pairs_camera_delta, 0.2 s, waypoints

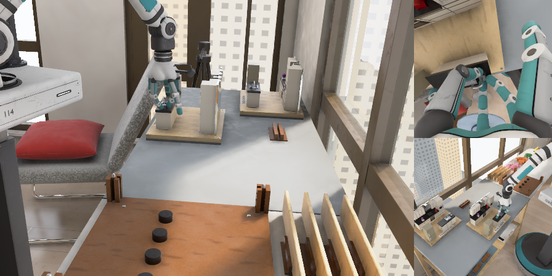R -144 -113 1396, -2 93 37, -96 9 -26, 11, tips 0 -13 146, 98 -32 140, 8 12 146, -8 11 146, -104 -34 137. Base. Camera 518, 4 -93 -37

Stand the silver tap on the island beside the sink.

position x=+0 y=+0 z=+0 grip=-3 thumb thumb_x=+0 thumb_y=+1 thumb_z=-1 index index_x=+0 index_y=+0 index_z=+0 middle middle_x=-1 middle_y=-2 middle_z=-1 ring ring_x=+1 ring_y=-1 ring_z=+0 little little_x=-1 little_y=+0 little_z=+0 | base forward=+0 left=+0 turn_left=+0.0
